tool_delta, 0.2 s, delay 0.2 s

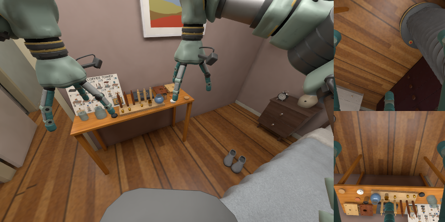R 71 186 376, 0 100 0, -100 0 4, 142, tips 0 -82 147, 71 41 147, -71 41 147. L -250 207 266, 0 100 0, 100 0 -4, 142, tips 0 82 147, 71 -41 147, -71 -41 147. Base. Camera 645, 0 62 78, 100 0 0

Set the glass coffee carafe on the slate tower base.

R499500500 L501500500500500500500 B508500503
